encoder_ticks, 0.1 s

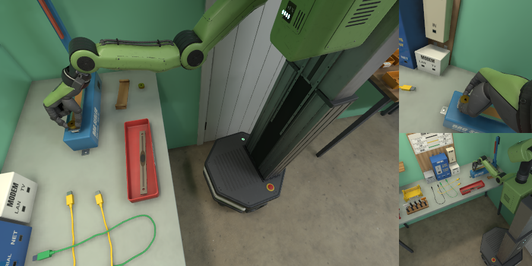R joints 46 -4 60 -66 21, 734 -87 925, 7 27 -96, 97 -23 0, 9, tips 16 31 124, 16 64 125, 7 45 63, -10 42 56. Torso joints 728. Base. Camera 506 366 1419, -22 -50 -84, -94 35 4
2575,1997,2725,1296,2289,9,16,31,124,16,64,125,7,45,63,-10,42,56,728,0,0,2048

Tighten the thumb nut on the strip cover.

2572,2000,2731,1295,2307,0,19,45,119,17,49,121,7,44,63,-10,42,56,728,0,0,2048
